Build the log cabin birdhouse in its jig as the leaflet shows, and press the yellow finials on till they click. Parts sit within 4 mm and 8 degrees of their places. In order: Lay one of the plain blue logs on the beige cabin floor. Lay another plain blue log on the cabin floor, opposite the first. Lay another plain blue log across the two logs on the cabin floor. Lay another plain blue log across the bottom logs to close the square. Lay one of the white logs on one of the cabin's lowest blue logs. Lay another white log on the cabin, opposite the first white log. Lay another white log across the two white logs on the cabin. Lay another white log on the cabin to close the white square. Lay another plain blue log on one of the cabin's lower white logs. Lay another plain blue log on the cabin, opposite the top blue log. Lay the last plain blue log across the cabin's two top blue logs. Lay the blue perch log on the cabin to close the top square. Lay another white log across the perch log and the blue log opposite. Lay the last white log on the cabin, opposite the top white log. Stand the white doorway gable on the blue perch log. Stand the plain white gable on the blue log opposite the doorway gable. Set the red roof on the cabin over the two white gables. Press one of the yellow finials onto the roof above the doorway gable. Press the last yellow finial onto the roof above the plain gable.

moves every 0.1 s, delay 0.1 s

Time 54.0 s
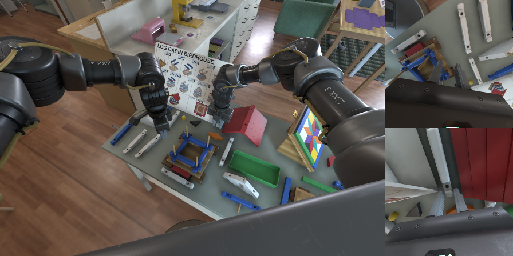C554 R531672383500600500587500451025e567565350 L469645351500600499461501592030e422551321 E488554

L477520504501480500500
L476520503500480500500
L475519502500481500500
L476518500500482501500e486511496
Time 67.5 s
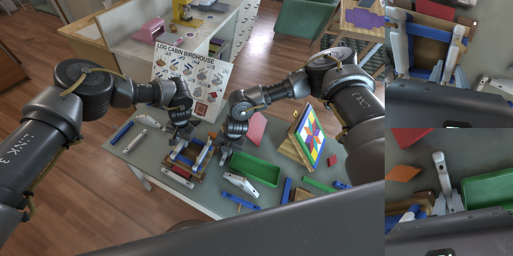C554 R538673344500600500590500456017e587568346 L488661350500600500412500547030e443561322 E488554

R499470500500499500500 L486450495
R494457498500495500500e500468504 L478449492e468460500
R489450496500490500500e493462506 L470452490e464462497
R484451495500485499500e488462505 L460461488e458468494
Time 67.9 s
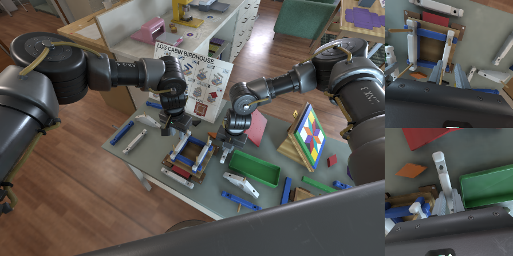C554 R537663344500600500591500458017e588561347 L483642348500600500412500547030e434547322 E488554

R482456494500482499500e485467504 L454471485e452477491
R480459494499481500500e484468503 L449478484e446481487
R480461493499481500500 L447483483e448486485
R481465493500480500500 L446485483e449487482
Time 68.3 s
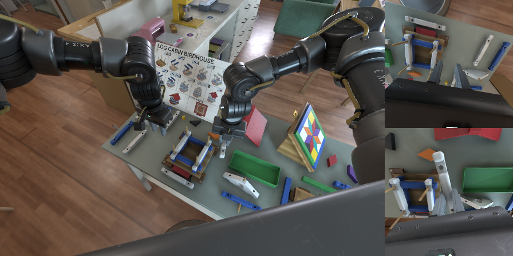C554 R531645342500600500598500480017e583546348 L466629342500600500412500547030e415537319 E488554

R481469493500480500500 L446485482e448486478
R481478494500481500500 L447486482e450486475
R481486494500481500500 L446486483e453486472
R481494494500481500500 L448486484e459480470
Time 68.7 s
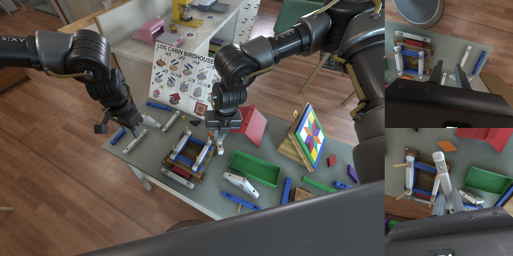C554 R523632339500600500600500508017e577536348 L445623335500600500412500547030e394531310 E488554

R481497494500480500500 L447485483e460479466
R481498494500481500500 L448484483e461484464
R481499493500481500500 L447485483e460491462
R481499494500481500500 L447485483e462493460
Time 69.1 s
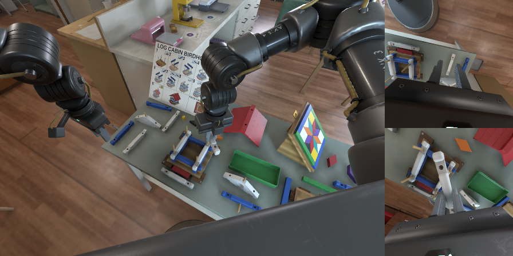C554 R515631336500600500594500534017e568534349 L424617328500600500412500547030e377524296 E488554

R481500494500481500500 L449486483e466495460
R481500494500481500500 L455488485e472497464
R481500493500481500500 L465490489
R481500494500481500500 L480494494
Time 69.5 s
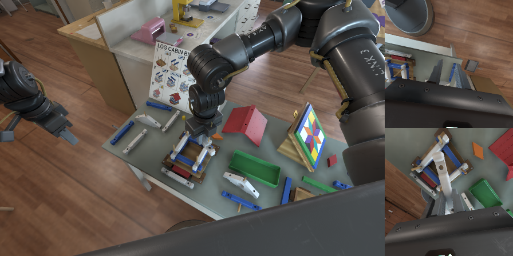C554 R508630334500600500582500558017e560534349 L404612322500600500412500547030e364522280 E488554

R481502494500481500500 L493497498
R481509494500480501500
R482516494500481501500
R484519495500483500500
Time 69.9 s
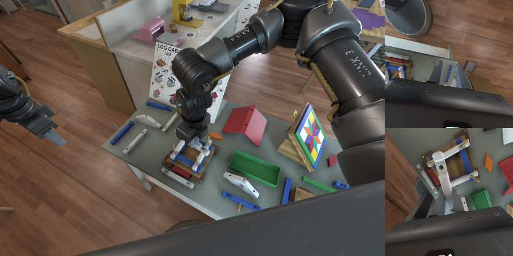C554 R501631332500600500566499575017e551535348 L398610320500600500412500547030e361522276 E488554

R487515496500487500500
R492509497500492500500
hold
hold
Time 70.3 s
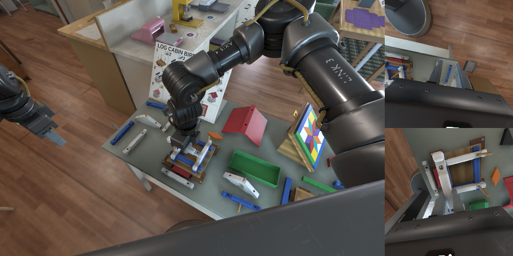C554 R495638330500600500548500588017e545539348 L399610320500600500412500547030e361522276 E488554

hold
hold
R501505499
R501510499
